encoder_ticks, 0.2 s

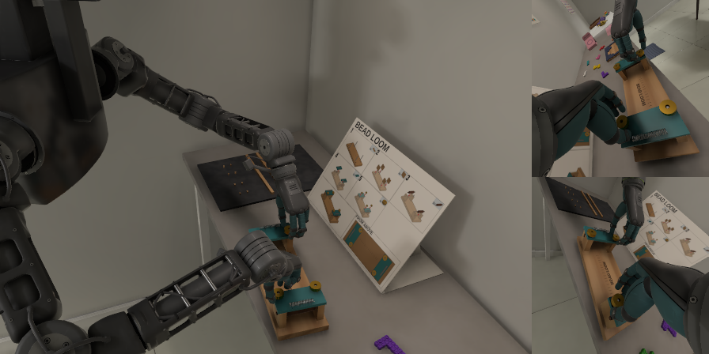R joints 39 38 -50 98 68 -63 -26, 523 -105 97, 0 0 -100, 39 92 0, 36, tips 14 21 124, 24 72 126, 6 72 125, -10 41 66. L joints 35 37 -47 102 56 -64 -10, 526 110 96, -1 1 -100, -60 80 2, 36, tips 16 -21 124, 24 -72 125, 6 -72 125, -10 -40 66. Torso joints 411. Base. Camera 586 -791 866, -11 82 -56, 99 14 0
2490,2484,1480,3167,2823,1327,1752,36,14,21,124,24,72,126,6,72,125,-10,41,66,2443,2474,1518,3210,2684,1319,1939,36,16,-21,124,24,-72,125,6,-72,125,-10,-40,66,411,0,0,2048

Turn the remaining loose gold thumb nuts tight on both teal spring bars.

2563,2432,1455,3034,3002,1204,1394,36,14,21,124,24,73,126,6,73,125,-10,40,66,2380,2438,1543,3285,2406,1250,2308,35,16,-21,124,24,-73,125,6,-72,125,-10,-40,65,411,0,0,2048
